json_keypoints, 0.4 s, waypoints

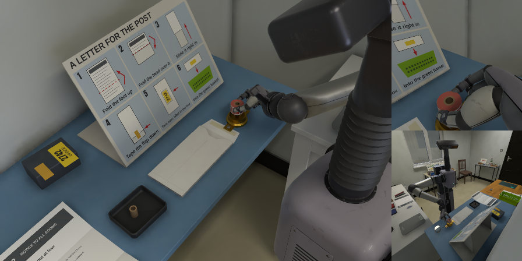R 488 -272 59, 67 39 -63, 50 -87 0, 19, tips 13 16 104, 13 58 105, 6 37 53, -9 36 46. Base. Camera -76 388 846, 52 -46 -72, -69 -72 -4
{"arm": {"points": [407.1, -319.0, 134.2, 478.4, -255.2, 59.1, 497.8, -289.0, 58.9], "thumb": [12.7, 15.9, 104.3], "index": [12.5, 57.6, 105.4], "middle": [5.6, 37.5, 53.1], "ring": [-8.6, 35.7, 46.5]}, "base": [0.0, 0.0, 0.000]}

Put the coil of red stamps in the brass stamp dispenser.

{"arm": {"points": [407.1, -319.0, 122.1, 482.1, -261.6, 47.1, 494.1, -282.6, 47.0], "thumb": [14.7, 36.7, 99.3], "index": [15.5, 37.8, 99.2], "middle": [5.7, 37.5, 53.1], "ring": [-8.5, 34.7, 47.7]}}
